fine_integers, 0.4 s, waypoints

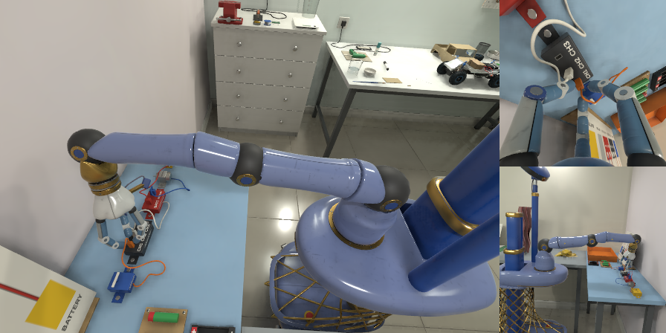R 679 108 64, -15 32 -94, -48 81 35, 23, tips 0 -22 146, 16 9 147, -16 9 146. Base. Camera 389 373 635, -1 -69 -72, -100 -5 6
67935,10783,6354,7942,-29270,-5380,2344,0,-2189,14601,1605,933,14665,-1615,944,14647,0,0,0

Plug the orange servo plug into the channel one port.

67943,10742,6299,7938,-29268,-5380,2237,0,-2072,14719,1625,936,14711,-1563,928,14628,22,-5,-2
